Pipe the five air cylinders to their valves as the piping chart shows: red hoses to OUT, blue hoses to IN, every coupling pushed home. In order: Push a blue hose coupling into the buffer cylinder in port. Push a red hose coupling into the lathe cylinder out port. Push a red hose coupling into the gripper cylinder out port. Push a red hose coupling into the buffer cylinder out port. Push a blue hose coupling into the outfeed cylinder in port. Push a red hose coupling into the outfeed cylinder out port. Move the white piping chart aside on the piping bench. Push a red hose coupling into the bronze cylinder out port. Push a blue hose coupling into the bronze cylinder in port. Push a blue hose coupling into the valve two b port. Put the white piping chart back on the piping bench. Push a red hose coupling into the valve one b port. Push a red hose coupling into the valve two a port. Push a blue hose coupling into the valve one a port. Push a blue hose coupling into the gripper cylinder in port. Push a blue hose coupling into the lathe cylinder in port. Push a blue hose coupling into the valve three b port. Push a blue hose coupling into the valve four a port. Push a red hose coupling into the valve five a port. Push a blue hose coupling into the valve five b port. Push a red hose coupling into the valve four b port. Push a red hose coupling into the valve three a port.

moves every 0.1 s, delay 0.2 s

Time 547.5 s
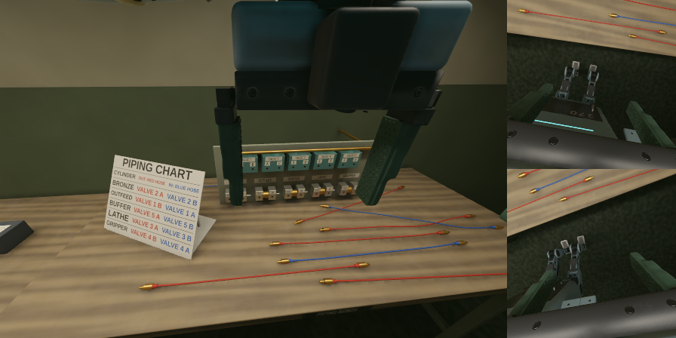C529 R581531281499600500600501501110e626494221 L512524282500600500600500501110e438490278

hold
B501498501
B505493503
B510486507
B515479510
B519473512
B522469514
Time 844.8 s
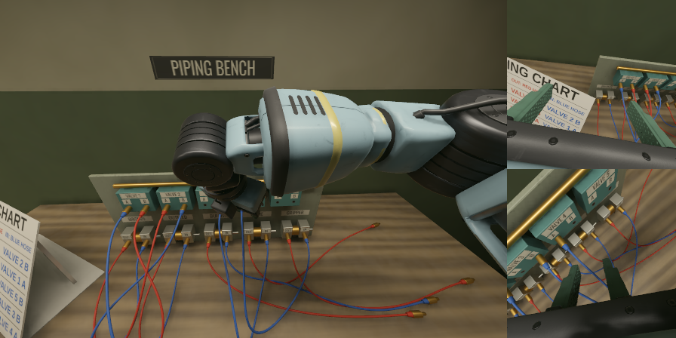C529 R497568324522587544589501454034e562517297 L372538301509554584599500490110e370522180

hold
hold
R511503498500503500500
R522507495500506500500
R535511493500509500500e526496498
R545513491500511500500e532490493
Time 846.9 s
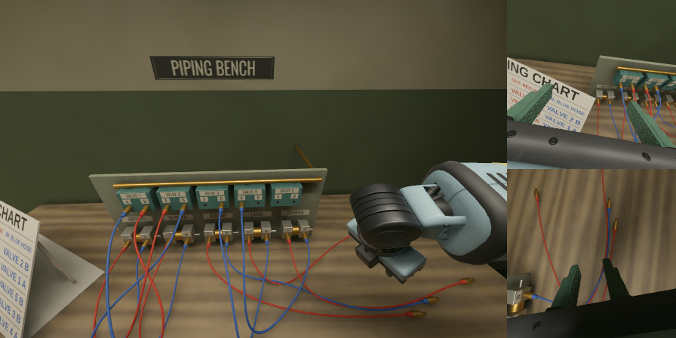C529 R578594307546587517534501406034e626530272 L372538301509554584599500490110e370522179

R540529491500513499500e522524476
R537532492500513499500
R533536492500512500500
R526537494500509500500
R517537496500505500500
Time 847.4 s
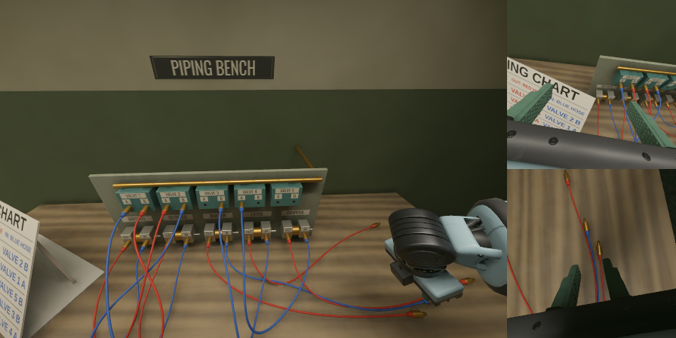C529 R600609302550587505511500401034e637542260 L372538301509554584599500490110e370522179

R508531498
R502524499500501500500
R500513500
hold
hold
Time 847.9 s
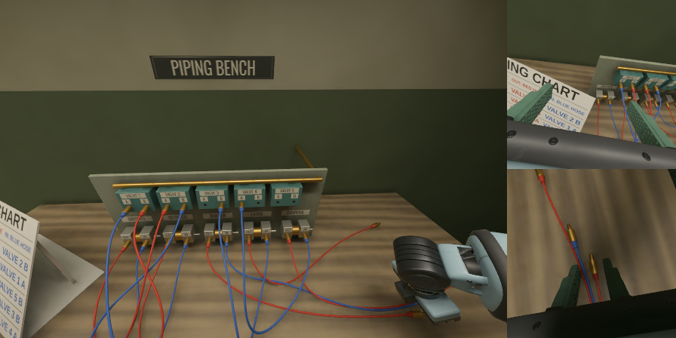C529 R606626301550587501503499400034e637548259 L372538301509554584599500490110e370522179

R500509500501499500488
R500518500
R500520499500499499500e499514502
R500516500
R500511500
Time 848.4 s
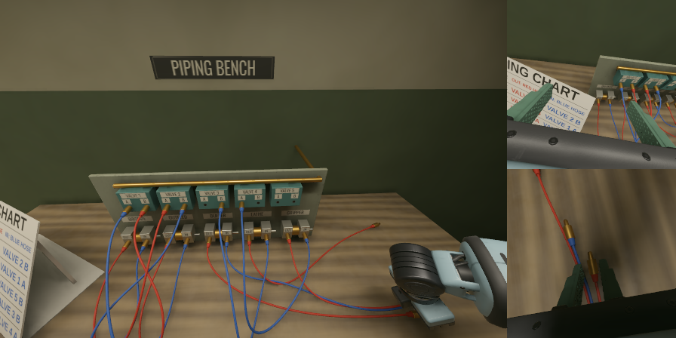C529 R606631301550587502504500400022e637551261 L372538301509554584599500490110e370522179

R500506500
hold
hold
R500503499500500501478
hold
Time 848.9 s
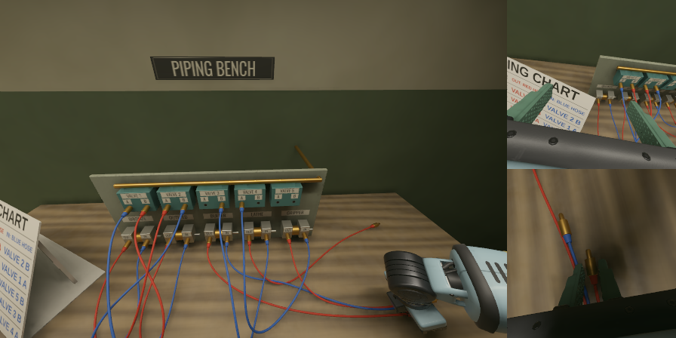C529 R606635301551586503505501400021e636553261 L372538301509554584599500490110e370522180

hold
hold
hold
hold
R501491498
R501478498498499500500
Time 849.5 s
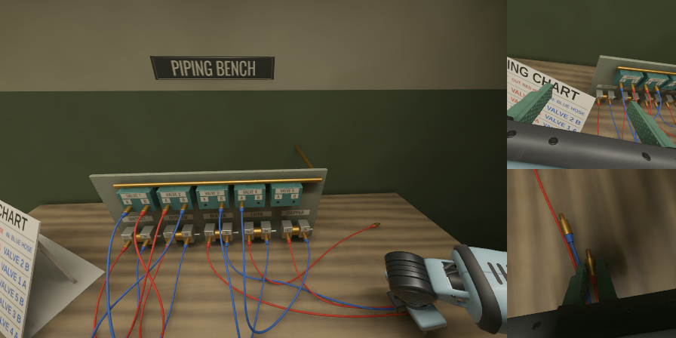C529 R606635301550586504505502400015e636553261 L372538301509554584599500490110e370522180

R500463500499496500500
R500452501500493500500
R500449501500489500500
R499451501500485500500e507486481
R494457503500482500500e505486486
